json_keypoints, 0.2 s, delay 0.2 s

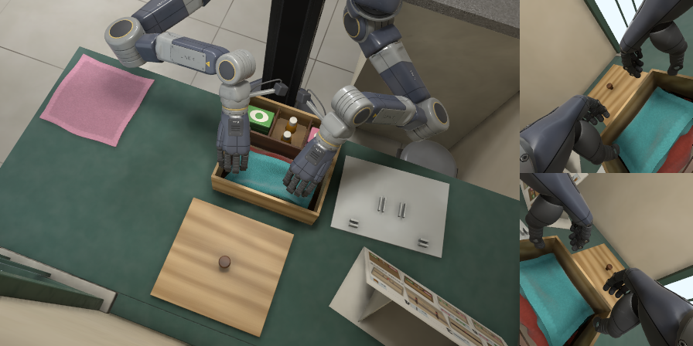R 500 18 177, 1 0 -100, 94 33 1, 51, tips 15 14 124, 21 80 125, 4 80 125, -12 81 122, -27 82 109. L 502 173 177, 1 0 -100, -94 35 -1, 52, tips 15 -13 124, 21 -80 125, 4 -80 125, -13 -80 122, -27 -83 109. Base. Camera 896 139 1130, -36 -6 -93, -32 94 7
{"right": {"points": [498.5, 17.5, 297.0, 466.6, 5.9, 176.5, 534.0, 29.6, 177.6], "thumb": [14.8, 13.6, 124.2], "index": [21.3, 79.9, 125.2], "middle": [4.2, 80.3, 125.1], "ring": [-12.5, 80.5, 121.6], "little": [-27.3, 82.4, 109.2]}, "left": {"points": [500.2, 172.8, 297.0, 468.3, 185.1, 176.6, 535.3, 160.0, 177.5], "thumb": [14.8, -13.5, 124.3], "index": [21.2, -79.9, 125.4], "middle": [3.8, -80.2, 125.3], "ring": [-12.9, -80.4, 121.8], "little": [-27.1, -82.6, 108.7]}, "base": [0.0, 0.0, 0.000]}

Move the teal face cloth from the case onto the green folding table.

{"right": {"points": [495.4, 18.9, 293.1, 462.9, 7.1, 172.6, 531.6, 31.2, 173.7], "thumb": [14.8, 13.4, 124.2], "index": [21.3, 80.9, 125.2], "middle": [4.2, 80.4, 125.1], "ring": [-12.5, 81.5, 121.6], "little": [-27.3, 84.4, 109.2]}, "left": {"points": [497.2, 174.7, 292.1, 464.7, 187.3, 171.7, 533.0, 161.7, 172.7], "thumb": [14.8, -12.5, 124.3], "index": [21.1, -80.1, 125.4], "middle": [3.8, -80.3, 125.3], "ring": [-12.9, -82.4, 121.8], "little": [-27.1, -83.6, 108.7]}, "base": [-0.1, 0.0, 0.000]}
